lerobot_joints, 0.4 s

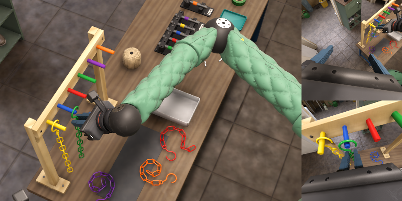R joints 88 37 -75 113 -138 93 75, 851 -97 375, 78 -10 -61, -13 -99 0, 13. L joints 89 49 -43 102 -91 89 -13, 796 268 620, 56 -47 -68, -81 -51 -30, 110. Torso joints 623. Camera 417 520 1665, 17 -50 -85, -95 -32 0
{"right_j1.pos": 88.4, "right_j2.pos": 37.1, "right_j3.pos": -74.7, "right_j4.pos": 113.0, "right_j5.pos": -137.8, "right_j6.pos": 92.9, "right_j7.pos": 75.4, "right_grip.pos": 12, "left_j1.pos": 88.8, "left_j2.pos": 49.2, "left_j3.pos": -43.0, "left_j4.pos": 101.8, "left_j5.pos": -91.4, "left_j6.pos": 89.0, "left_j7.pos": -13.4, "left_grip.pos": 100, "t1.pos": 622.7}

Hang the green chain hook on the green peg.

{"right_j1.pos": 87.7, "right_j2.pos": 40.9, "right_j3.pos": -73.7, "right_j4.pos": 120.0, "right_j5.pos": -137.0, "right_j6.pos": 95.4, "right_j7.pos": 77.4, "right_grip.pos": 1, "left_j1.pos": 88.6, "left_j2.pos": 49.2, "left_j3.pos": -43.0, "left_j4.pos": 102.0, "left_j5.pos": -91.5, "left_j6.pos": 88.8, "left_j7.pos": -13.4, "left_grip.pos": 100, "t1.pos": 625.6}
